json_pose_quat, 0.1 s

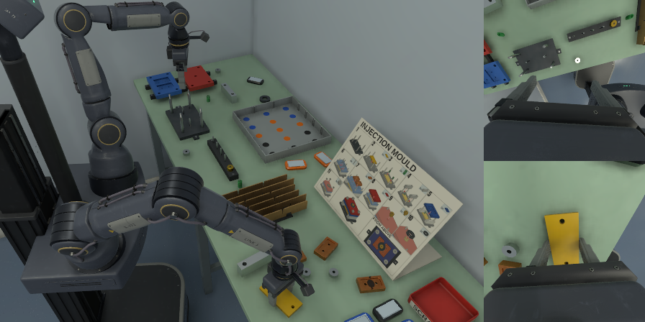R 577 -277 14, 0 0 -100, -79 -62 0, 56. L 302 423 307, 0 0 -100, 0 -100 0, 110. Base. Camera 435 -861 1058, 4 74 -67, 100 -6 0
{"right": {"position": [0.577, -0.277, 0.014], "rotation": [0.001, -0.900, 0.437, 0.001], "gripper": 0.056}, "left": {"position": [0.302, 0.423, 0.307], "rotation": [0.001, 1.000, 0.000, -0.001], "gripper": 0.110}, "base": [0.000, 0.000, 0.000]}

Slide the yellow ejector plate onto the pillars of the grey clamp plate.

{"right": {"position": [0.578, -0.277, 0.013], "rotation": [0.000, -0.900, 0.437, 0.002], "gripper": 0.045}}
